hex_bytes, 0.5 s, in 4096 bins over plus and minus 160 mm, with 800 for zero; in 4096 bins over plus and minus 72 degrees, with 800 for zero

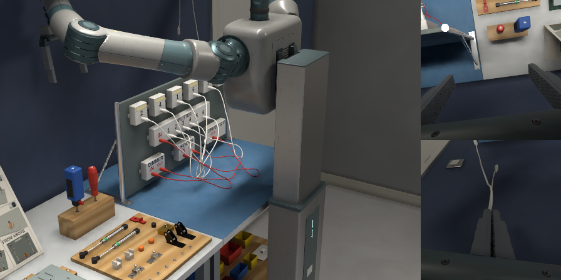R -92 259 2399, -35 87 36, -73 -1 -69, 2. L -464 527 1836, 12 99 -7, -54 0 -84, 128. Base. Camera 1909, 0 38 92, 100 1 0

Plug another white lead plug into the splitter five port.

7075E26D777B7AE73AFFF8017EA7F9800800800000800800800
